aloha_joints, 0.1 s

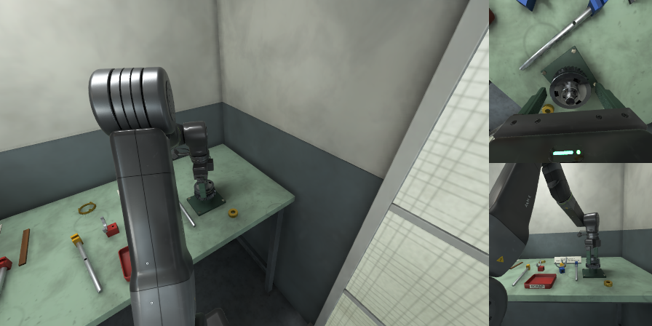R joints 21 37 79 0 64 -86, 524 -244 937, 0 0 -100, 91 -42 0, 96. Torso joints 409. Base. Camera -93 -48 1470, 70 -44 -56, -53 -85 0
[0.358, 0.641, 1.384, 0.000, 1.115, -1.495, 0.88, 0.409, 0.000, 0.000, 0.000]

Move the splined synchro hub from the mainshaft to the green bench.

[0.358, 0.640, 1.386, 0.000, 1.116, -1.495, 0.51, 0.409, 0.000, 0.000, 0.000]
